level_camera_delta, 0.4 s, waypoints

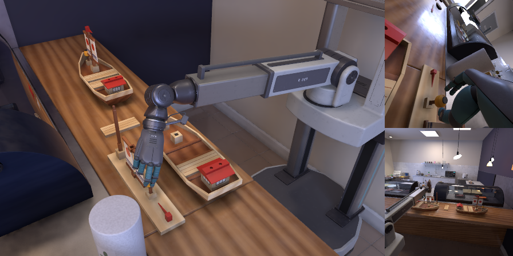R -120 686 693, -25 97 -2, 6 -1 -100, 39, tips 15 21 122, 24 75 123, 6 75 123, -9 31 79, -18 32 70. Base. Camera 787, 0 60 80, 100 0 0

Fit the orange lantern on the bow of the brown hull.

R501517500500500500499t500500500i500500500m500500500r500500499l500500500 B500500500
